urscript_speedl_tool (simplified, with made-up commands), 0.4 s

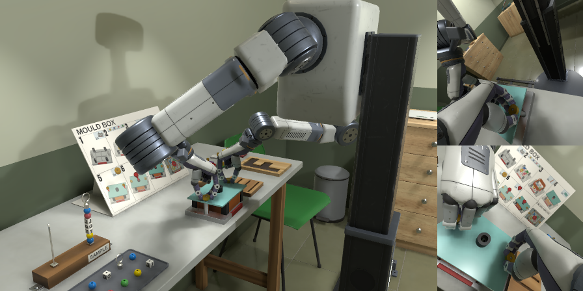R 36 497 1212, -1 100 -1, -90 -1 44, 12, tips 14 33 123, 23 54 124, 6 65 126, -10 43 56, -22 42 51. L -38 498 1084, 0 100 1, -95 1 -31, 14, tips 15 -33 124, 23 -66 126, 5 -59 125, -10 -43 56, -22 -42 51. Base. Camera 574, 0 30 95, 100 -1 0

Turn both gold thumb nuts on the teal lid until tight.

right: speedl(in_tool([-0.004, 0.001, 0.000, 0.02, -0.01, -0.07]), a=5)
right: rq_move(254)
right: set_thumb([-0.008, -0.031, 0.013])
right: set_index([0.001, 0.007, 0.002])
right: set_middle([0.001, 0.024, 0.012])
right: set_ring([0.000, 0.000, 0.000])
right: set_little([0.000, 0.000, 0.000])
left: speedl(in_tool([0.004, 0.001, 0.000, 0.00, 0.00, -0.07]), a=5)
left: rq_move(255)
left: set_thumb([-0.005, 0.032, 0.014])
left: set_index([0.002, -0.022, 0.008])
left: set_middle([-0.001, -0.016, 0.008])
left: set_ring([0.000, 0.000, 0.000])
left: set_little([0.000, 0.000, 0.000])
set_base([0.000, 0.000, 0.000])
